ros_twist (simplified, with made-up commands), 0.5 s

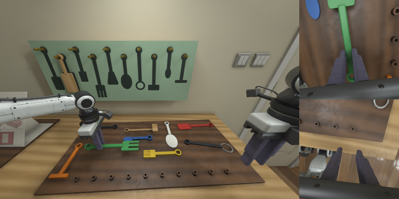R 352 -330 179, 0 0 -100, 2 -100 0, 34. L 504 239 62, 3 0 -100, -100 -4 -3, 15. Base. Head -1 27. Camera 162 -1 491, 89 -1 -45, -1 -100 0

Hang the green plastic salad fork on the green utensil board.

right_twist: {linear: {x: 0.000, y: 0.000, z: 0.000}, angular: {x: 0.00, y: 0.00, z: 0.00}}
right_gripper: {position: 0.034}
left_twist: {linear: {x: 0.067, y: 0.030, z: 0.184}, angular: {x: 0.17, y: -0.72, z: -0.77}}
left_gripper: {position: 0.000}
cmd_vel: {linear: {x: 0.000, y: 0.000}, angular: {z: 0.000}}
head: {pan: 0.00, tilt: 0.00}
